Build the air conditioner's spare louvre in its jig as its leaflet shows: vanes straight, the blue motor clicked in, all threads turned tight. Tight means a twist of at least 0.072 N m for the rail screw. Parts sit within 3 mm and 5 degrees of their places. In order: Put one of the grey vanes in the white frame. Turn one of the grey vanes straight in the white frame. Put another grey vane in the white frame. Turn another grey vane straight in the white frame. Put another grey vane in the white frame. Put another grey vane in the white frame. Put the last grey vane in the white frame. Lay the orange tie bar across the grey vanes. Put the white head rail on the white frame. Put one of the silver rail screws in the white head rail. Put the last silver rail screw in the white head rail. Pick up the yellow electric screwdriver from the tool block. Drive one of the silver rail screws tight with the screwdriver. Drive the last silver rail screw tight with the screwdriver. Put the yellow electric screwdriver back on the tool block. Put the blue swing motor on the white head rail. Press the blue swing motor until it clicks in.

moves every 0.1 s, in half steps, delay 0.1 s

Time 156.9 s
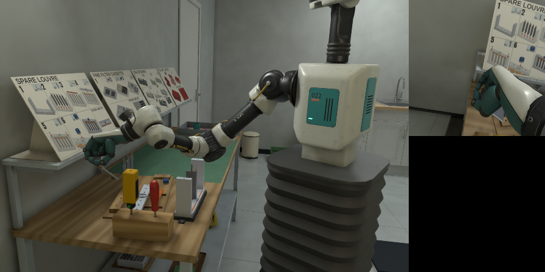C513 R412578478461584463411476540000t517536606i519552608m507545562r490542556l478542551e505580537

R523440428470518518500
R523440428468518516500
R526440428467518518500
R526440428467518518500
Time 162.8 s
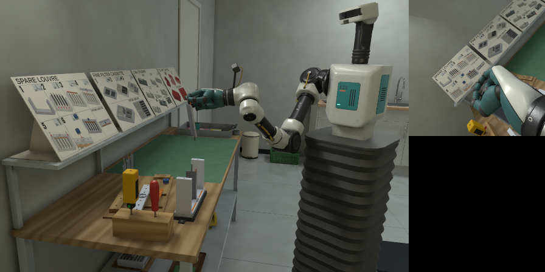C513 R480537529414521454453498588000t518535607i520551607m507545562r490543556l478542551e582580564

R503548500e499550501
R501554499e500554503
R504548499e499552501
R504542499e497548500
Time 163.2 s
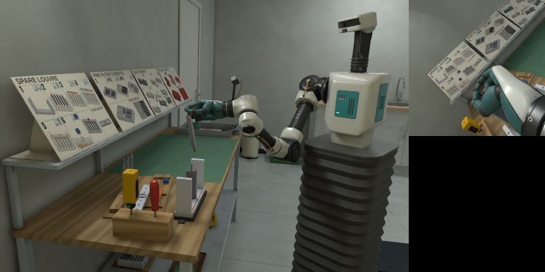C513 R480548529414522454453498588000t518535607i520551607m507545562r490543556l478542551e582590565

R506538500e497546497
R503540500e496546498
R503538500e496546498
R503536500e494544497
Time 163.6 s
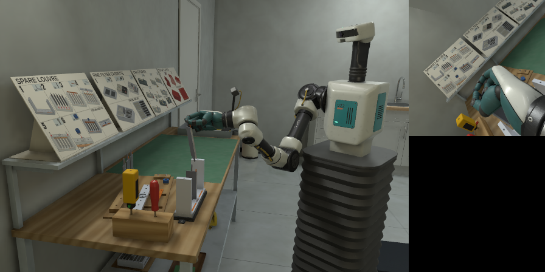C513 R480557529414521454453498588000t518535607i520551607m507545562r490543556l478542551e582600564

R503534500e496544496
R504528502e493542493
R504516502e492534491
R506500500
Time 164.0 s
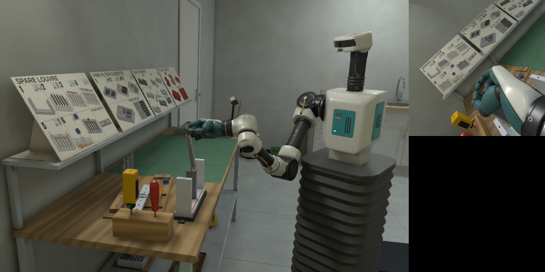C513 R480564529414522454453498588000t518535607i520551607m507545562r490543556l478542551e581607563

hold
hold
hold
hold
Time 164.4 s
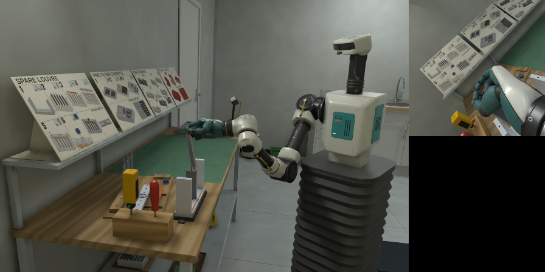C513 R481563529414521454453498588000t518535607i520551607m507545562r490543556l478542551e581608562

Rt499504498
R501506499
R501520499e499522501
R503538500e497542500
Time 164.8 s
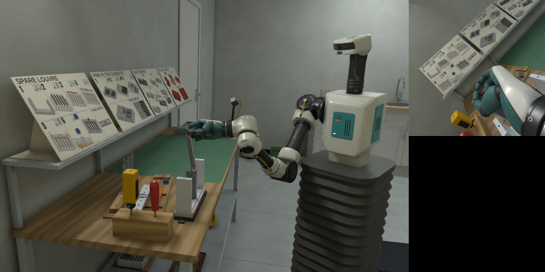C513 R480564529414521454453498588000t517536606i520551607m507545562r490543556l478542551e581609562

R501554499501500499500e496556498
R501552499e497556500
R503548500e499554499
R504542502e497552497
